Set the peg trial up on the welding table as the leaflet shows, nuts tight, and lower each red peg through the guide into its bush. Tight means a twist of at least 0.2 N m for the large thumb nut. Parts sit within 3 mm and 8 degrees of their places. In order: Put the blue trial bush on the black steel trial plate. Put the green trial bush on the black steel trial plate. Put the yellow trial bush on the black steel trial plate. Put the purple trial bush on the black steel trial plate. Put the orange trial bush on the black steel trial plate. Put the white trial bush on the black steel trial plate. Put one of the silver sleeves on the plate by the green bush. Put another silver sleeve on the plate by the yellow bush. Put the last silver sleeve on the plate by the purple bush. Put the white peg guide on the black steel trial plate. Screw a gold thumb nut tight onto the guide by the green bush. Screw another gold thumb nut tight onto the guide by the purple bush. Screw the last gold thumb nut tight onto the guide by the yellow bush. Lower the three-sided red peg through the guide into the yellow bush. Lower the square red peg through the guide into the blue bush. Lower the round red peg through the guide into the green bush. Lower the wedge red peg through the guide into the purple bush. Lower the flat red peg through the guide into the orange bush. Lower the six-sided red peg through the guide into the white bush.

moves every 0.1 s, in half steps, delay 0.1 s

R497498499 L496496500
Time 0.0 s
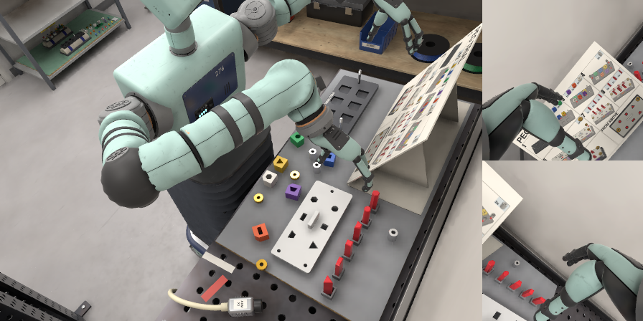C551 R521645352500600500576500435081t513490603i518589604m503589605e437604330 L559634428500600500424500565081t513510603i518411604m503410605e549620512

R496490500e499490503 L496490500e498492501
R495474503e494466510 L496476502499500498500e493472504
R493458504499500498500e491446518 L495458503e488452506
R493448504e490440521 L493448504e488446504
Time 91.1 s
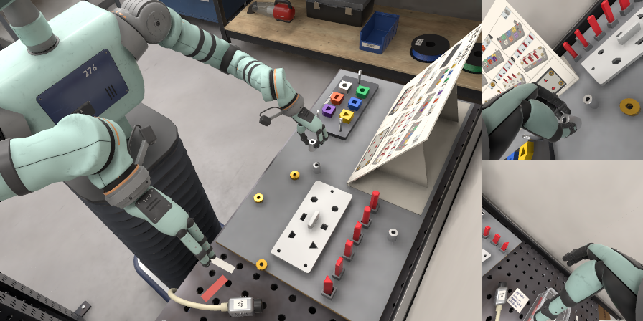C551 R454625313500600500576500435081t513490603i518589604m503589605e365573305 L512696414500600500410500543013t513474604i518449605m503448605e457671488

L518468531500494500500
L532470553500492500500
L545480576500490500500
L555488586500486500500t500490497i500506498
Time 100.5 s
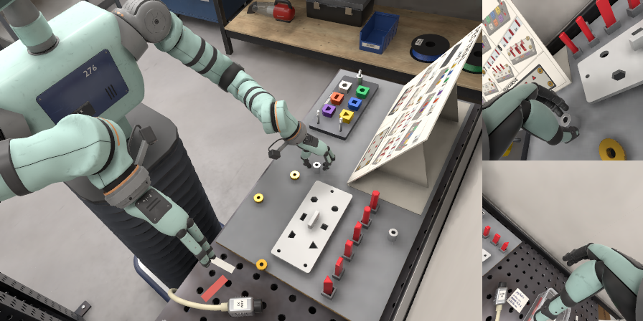C551 R454625313500600500576500435081t513490603i518589604m503589605e365573305 L513706402500600500402500518027t513479604i518439605m503439605e458676472

L498496501t500501500
Lt500497500i500502500
Lt500500501m500502500
Lt500497500i500504500m500505500
Lt500496500i500504500
Li500504500m500505500
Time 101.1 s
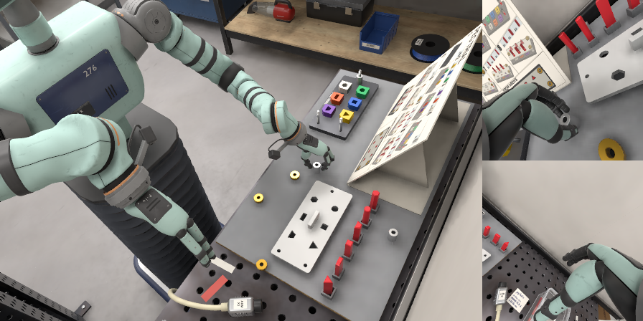C551 R454625313500600500576500435081t513490603i518589604m503589605e365573305 L513706402500600500402500518022t513477604i518443605m503443605e457676472

Lt500496500i500505500m500505500
Lt500501500i500505500m500505500
Lt500496499i500502499m500501499
Lt501490497i500503498m500501498
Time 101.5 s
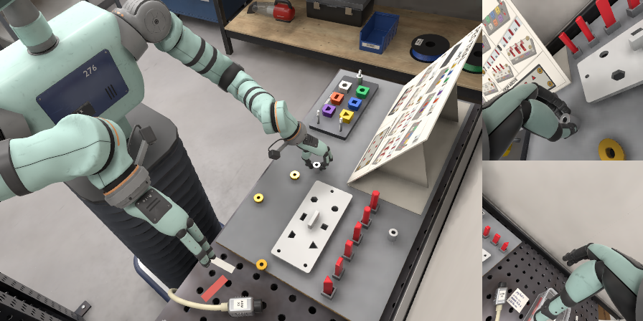C551 R454625313500600500576500435081t513490603i518589604m503589605e365573305 L513706402500600500402500518015t513475605i518448606m503448606e457676472

Lt501485495i499505497m500502498
Lt501487496
L498492501i499507498m501505498
L498484501t500494498i500504499m501504499
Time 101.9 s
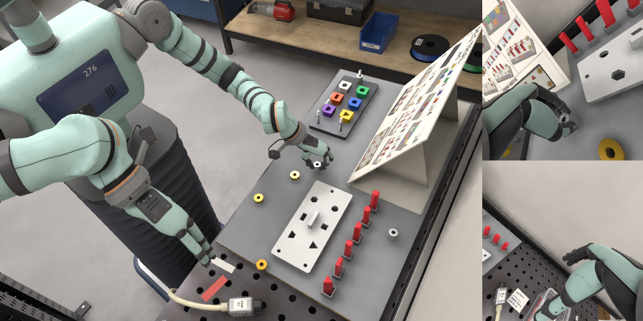C551 R454625313500600500576500435081t513490603i518589604m503589605e365573305 L513706402500600500402500518012t514472604i517448604m503447605e457676472

L498470501
L497460499m500504499
L497460499
L498464501
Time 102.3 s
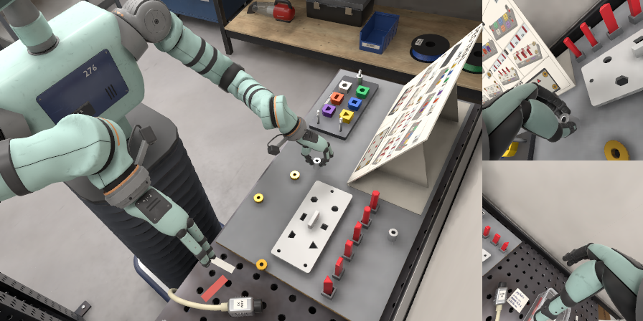C551 R454625313500600500576500435081t513490603i518589604m503589605e365573305 L513701402500600500402500518013t513473604i518448605m504447605e458676471

L498476501
hold
hold
hold
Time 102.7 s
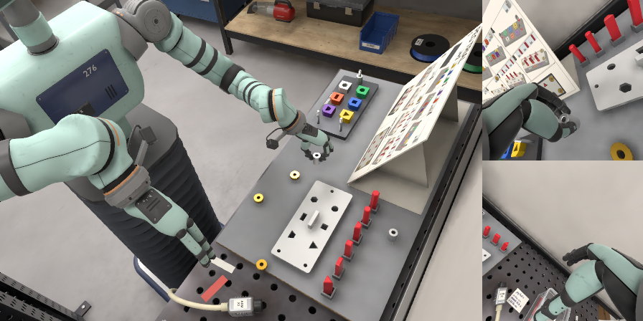C551 R454625313500600500576500435081t513490603i518589604m503589605e365573305 L513696401500600500402500518013t513473604i518448605m503447605e459676469

hold
hold
L498498501
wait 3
L505492513500502500500
L516488528500504500500
L530482550500506500500t499493498e518478545
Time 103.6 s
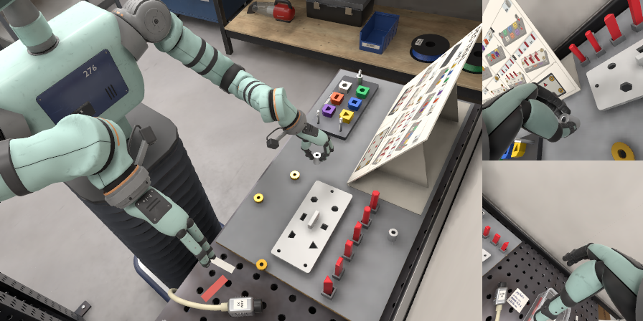C551 R454625313500600500576500435081t513490603i518589604m503589605e365573305 L514696403500600500402500518013t513473604i518448605m503447605e459676470

L542476569500508500500
L549472578500510500500
L552470581500512500500t500492498i500505499m500505498
L551470579500512500500t500490498
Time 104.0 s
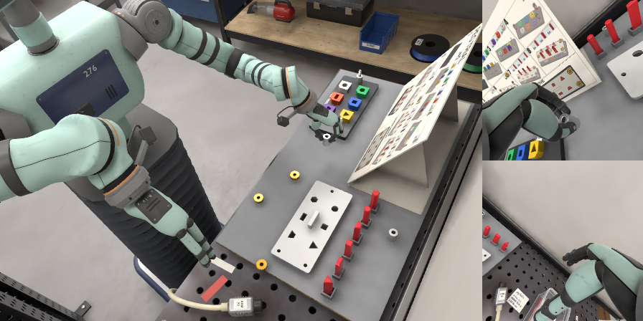C551 R454625313500600500576500435081t513490603i518589604m503589605e365573305 L523692416500600500403500525013t513473604i518448605m503447605e462670482

L545474571500510500500t500489497i500506499m500506498
L533480555499506498500
L519484533499504498500t500488496i499507498m501507497
L508490516
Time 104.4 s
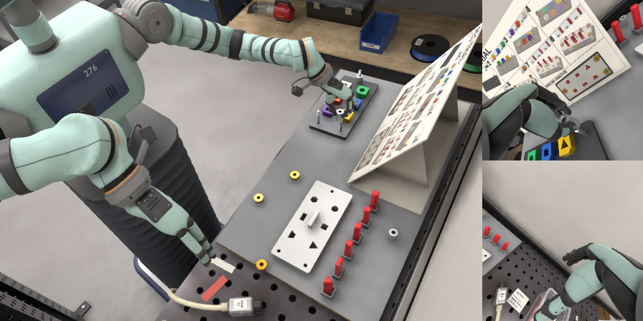C551 R454625313500600500576500435081t513490603i518589604m503589605e365573305 L533687431500600500405500532012t513472604i518449605m503447605e464663493

hold
hold
hold
hold
L496502497502500499500
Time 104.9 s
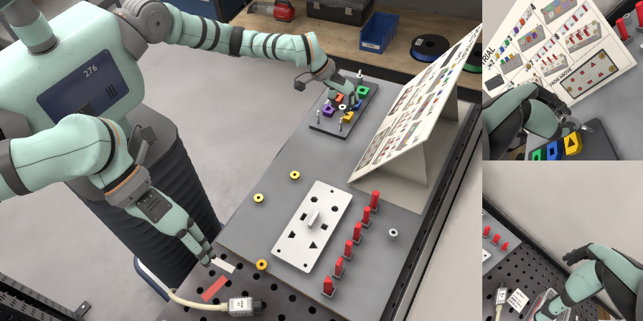C551 R454625313500600500576500435081t513490603i518589604m503589605e365573305 L535686434500600500405500533012t513472604i518450605m503447605e464662494

L496508496
L496510497503500501500
L497508499
L497506499
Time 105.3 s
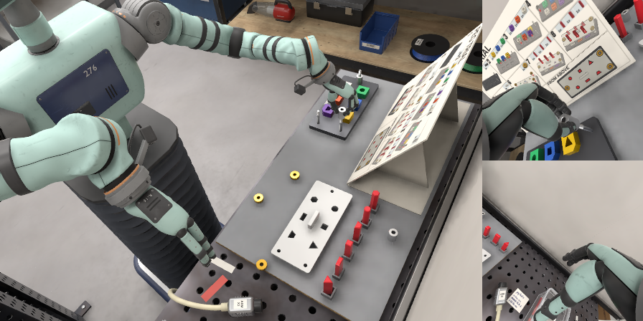C551 R454625313500600500576500435081t513490603i518589604m503589605e365573305 L534689433500600502406499533012t513472604i518450605m503447605e464662494

L496504500
L496502500
L498502501
L498502501
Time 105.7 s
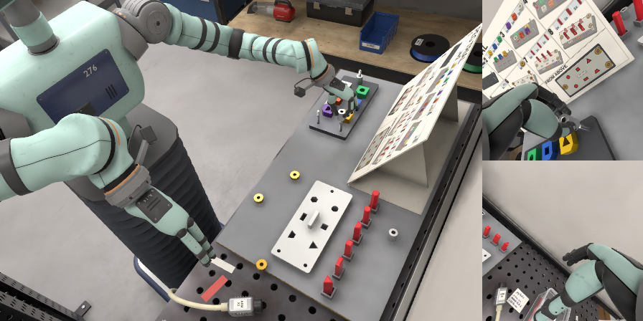C551 R454625313500600500576500435081t513490603i518589604m503589605e365573305 L534690433500600502405499533012t513472604i518450605m503447605e463663493

L497502499
hold
hold
hold
L496504500
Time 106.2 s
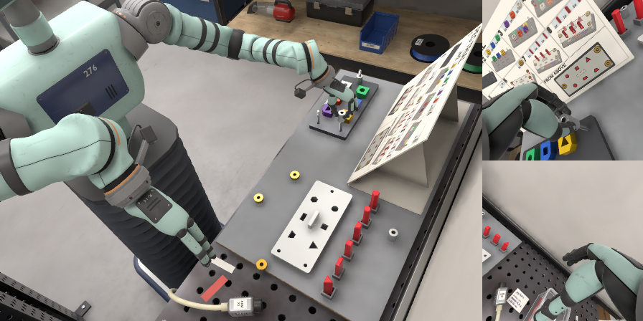C551 R454625313500600500576500435081t513490603i518589604m503589605e365573305 L534691433500600502405499533012t513472604i518450605m503447605e463663493

L496514500
L498526501
L498536501
L497536499
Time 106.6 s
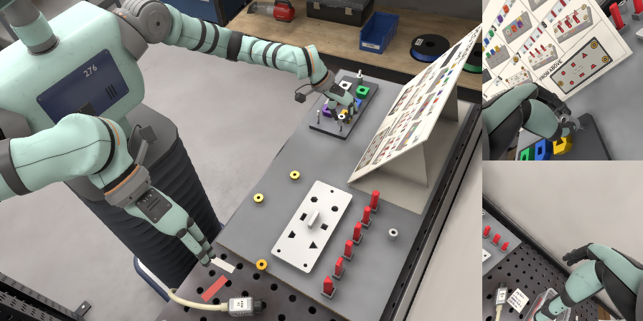C551 R454625313500600500576500435081t513490603i518589604m503589605e365573305 L534696433500600502406499533012t513473604i518450605m503447605e462665493

L498532501
L498520501
L498510501
hold
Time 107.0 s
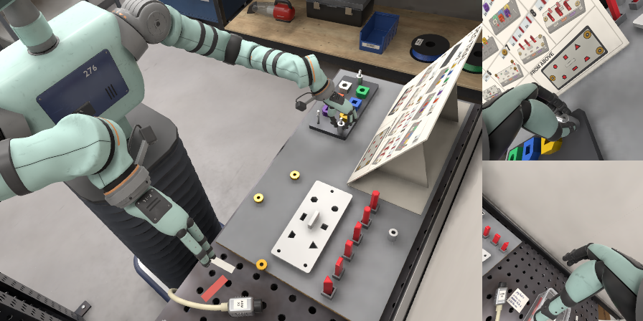C551 R454625313500600500576500435081t513490603i518589604m503589605e365573305 L534703433500600502405499533012t513473604i518450605m504447605e460667492

hold
Lt501490498i500504499m500505499
Lt500497499i500501499m500502499
Lt500501500i500499500m500499500
hold
Lt500501500i500498500m500498500
Lt500502500i500497500m500497500
Lt500505500i500493500m500495500
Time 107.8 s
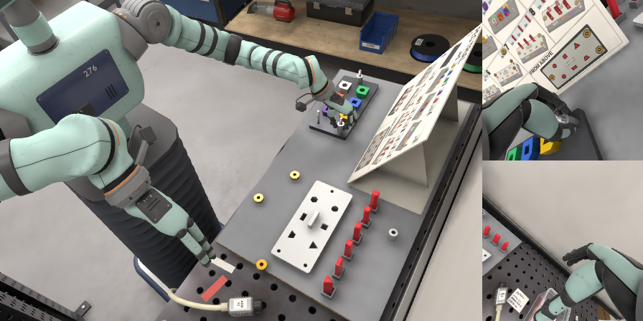C551 R454625313500600500576500435081t513490603i518589604m503589605e365573305 L534703433500600502405499533015t513475604i518449605m503446605e460667492

hold
hold
hold
hold
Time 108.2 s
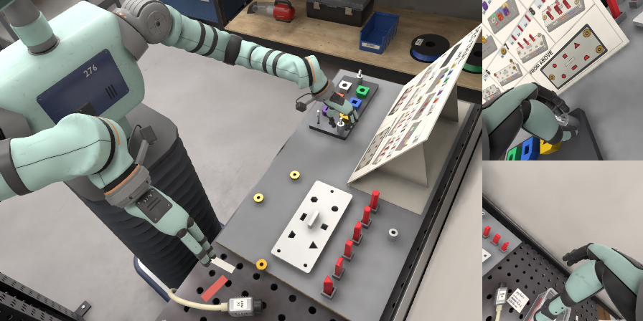C551 R454625313500600500576500435081t513490603i518589604m503589605e365573305 L534703433500600502405499533026t513480604i518442605m503441605e460667492

hold
L497494499
L497484499
L496470497
L496454488500502500500
L495444473500504500500
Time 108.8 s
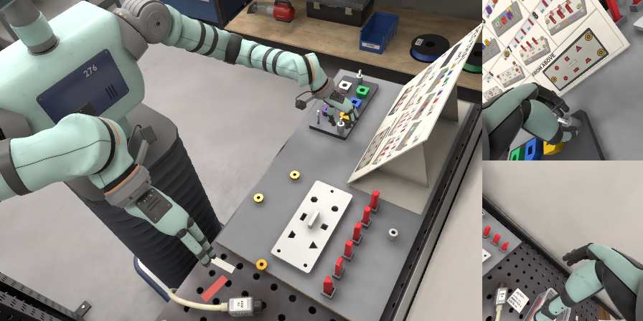C551 R454625313500600500576500435081t513490603i518589604m503589605e365573305 L534700433500600501406499533026t513480604i518442605m503441605e461666492

L493446450500508500500
L491452426498510501500
L490458411498512501500
L490460404499514498500
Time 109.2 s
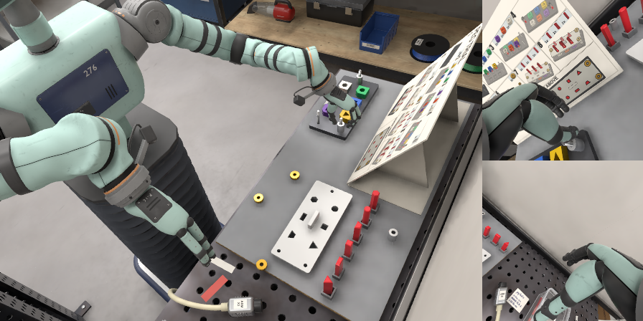C551 R454625313500600500576500435081t513490603i518589604m503589605e365573305 L533689422500600501407499538026t513480604i518442605m503441605e467664486

L489462407499514498500
L489466416498514501500
L490474440498510501500
L493482463499506498500
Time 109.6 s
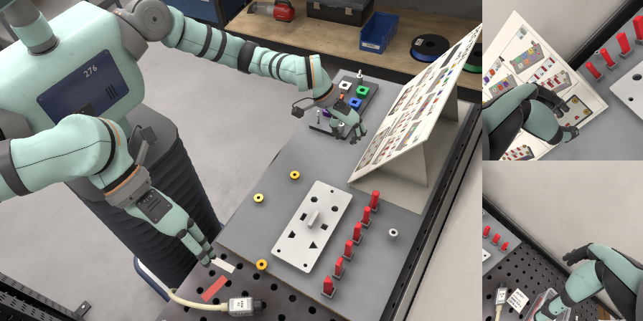C551 R454625313500600500576500435081t513490603i518589604m503589605e365573305 L532682402500600501412499547026t513480604i518442605m503441605e474662472

L495490482
hold
L498496501498500501500
hold
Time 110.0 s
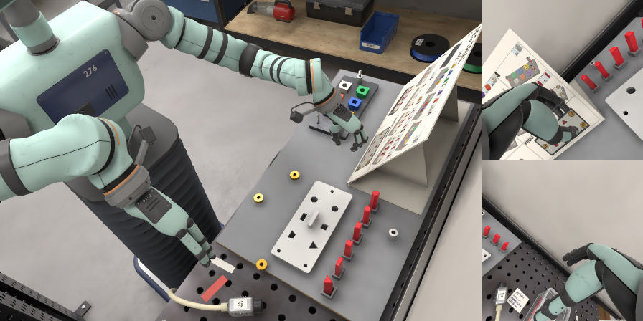C551 R454625313500600500576500435081t513490603i518589604m503589605e365573305 L531680396500600500413500550026t513480604i518442605m503441605e475662468

hold
hold
hold
R496494502e501506502 Le504506496
Re501510502 Le507512496
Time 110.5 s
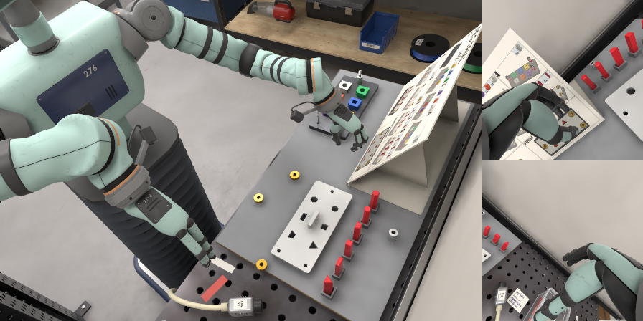C551 R454625313500600500576500435081t513490603i518589604m503589605e365573305 L531680396500600500413500550026t513480604i518442605m503441605e475661468

R497496499e500516500 L498494501e511516495
Re500518500 Le512518494
Re501520502 Le514522493
Re501522502 Le517524494
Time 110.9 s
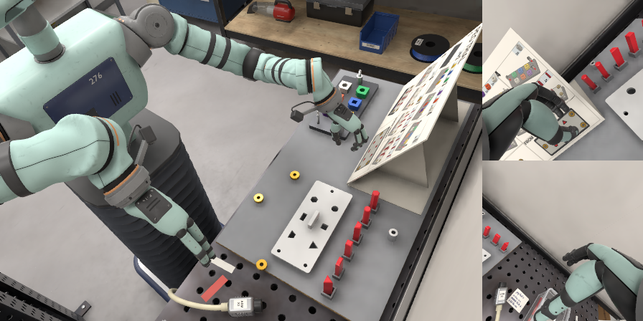C551 R454625313500600500576500435081t513490603i518589604m503589605e365576305 L531680396500600500413500550026t513480604i518442605m503441605e477665467

R496494502e501524502 Le519526493
Re501524502 Le521526492
Re503526501 Le522524491
Re503526501 Le522524491
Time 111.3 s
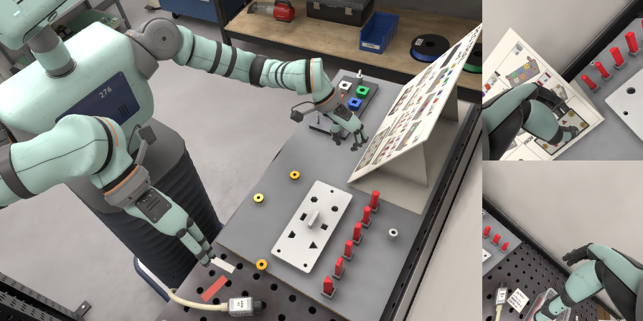C551 R454624313500600500576500435081t513490603i518589604m503589605e364581305 L531680396500600500413500550026t513480604i518442605m503441605e481671466

Re503526501 Le522524491
Re504528500 Le522522491
Re504528500 Le523520493
R496498500e505524502 L496496502e521516494
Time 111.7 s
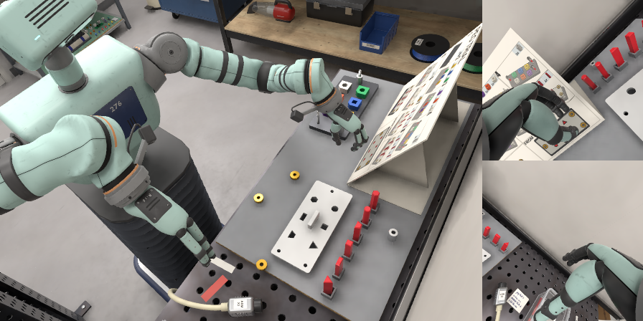C551 R454624313500600500576500435081t513490603i518589604m503589605e365587305 L531680396500600500413500550026t513480604i518442605m503441605e485676465

Re504520500 Le517514494
R498498501e507516501 Le515510495
Re506514499 L497498499
hold
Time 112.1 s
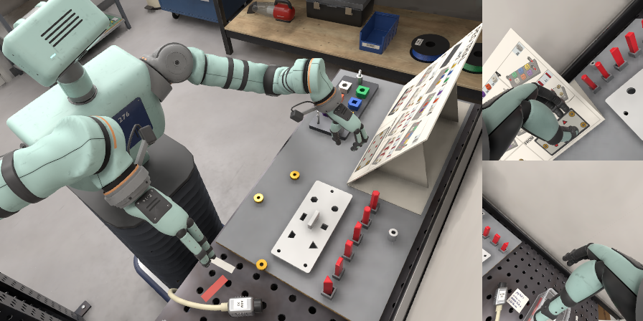C551 R454625313500600500576500435081t513490603i518589604m503589605e365591305 L531680396500600500413500550026t513480604i518442605m503441605e490679465

hold
hold
hold
hold
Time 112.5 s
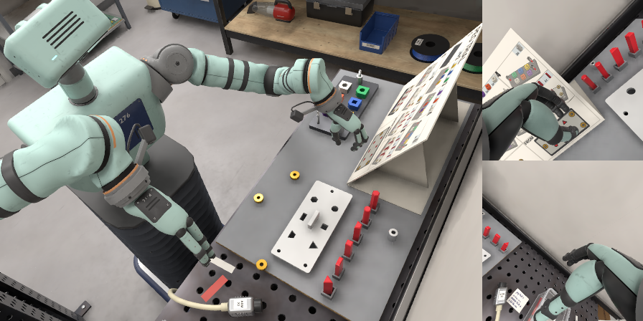C551 R454624313500600500576500435081t513490603i518589604m503589605e365592305 L531680396500600500413500550026t513480604i518442605m503441605e490680464

L495498489
L492498475500498500500
L493498454500496500500
L494500436502496499500
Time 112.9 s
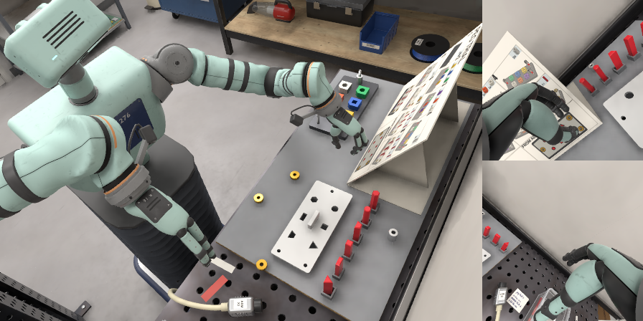C551 R454625313500600500576500435081t513490603i518589604m503589605e365592305 L531680393500600500413500549026t513480604i518442605m503441605e491679462

L503502422502496499500
L516506411500496500500
L530510409497496499500
L543512413t500503500i500496500m500497500
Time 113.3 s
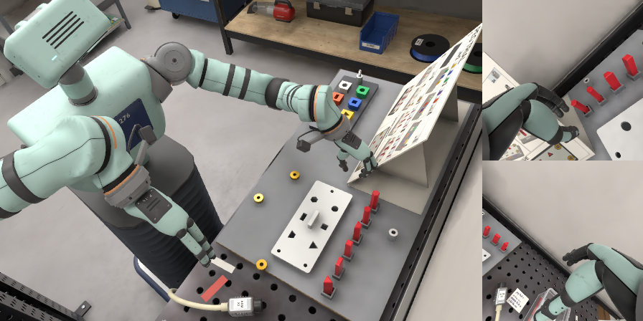C551 R454625313500600500576500435081t513490603i518589604m503589605e365592305 L533682374499600501411499546026t513480604i518442605m503441605e492677447

L550512417499498498500t500504500
L550516418499496498500
L545522430
L536528443498498496500m500499500
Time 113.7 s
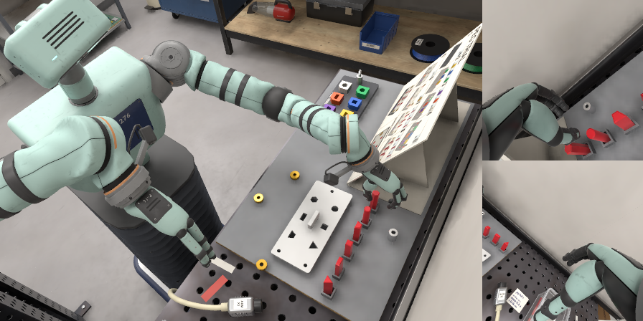C551 R454625313500600500576500435081t513490603i518589604m503589605e365592305 L545686356498600501410498544033t513483604i518438605m503438605e492669429

L525534460
L514534479
L505528493
L500518500
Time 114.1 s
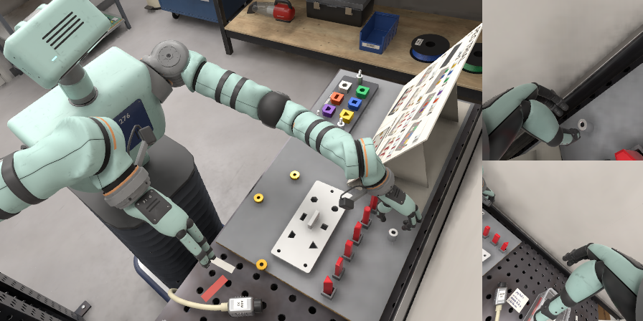C551 R454625313500600500576500435081t513490603i518589604m503589605e365592305 L550693348499600501410499543034t513484604i518438605m503437605e490664419

L498508501
hold
L496498502
hold
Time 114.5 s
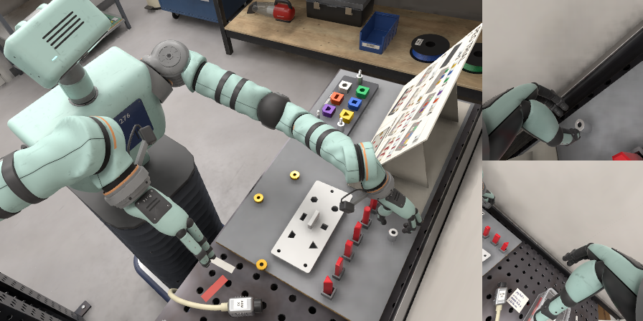C551 R454625313500600500576500435081t513490603i518589604m503589605e365592305 L550696348500600501410499543034t513484604i518438605m503437605e489665419

hold
L499502503
L499510503499500498500
L499522503
L499530503
